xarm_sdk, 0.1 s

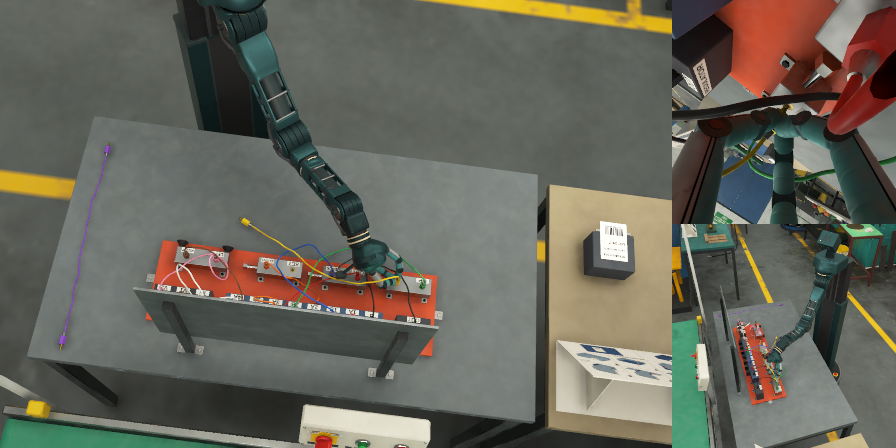R 742 129 71, 52 44 -74, -80 56 -23, 0, tips 0 -11 151, 0 0 145, -11 6 152. Base. Camera 1190 -378 1927, -32 22 -92, 43 90 6
arm.set_servo_cartesian([742.3, 129.5, 70.7, -162.6, 39.5, -113.7])
arm.set_gripper_position(0)
arm.move_thumb(0.0, -11.4, 150.7)
arm.move_index(-0.5, -0.3, 145.2)
arm.move_middle(-10.8, 6.2, 151.7)
base.move(0.0, 0.0, 0.0)

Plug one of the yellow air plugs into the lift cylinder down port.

arm.set_servo_cartesian([742.3, 129.5, 67.4, -162.8, 39.3, -113.8])
arm.set_gripper_position(98)
arm.move_thumb(0.0, 10.4, 136.9)
arm.move_index(-16.4, -9.2, 131.2)
arm.move_middle(17.2, -12.8, 127.7)
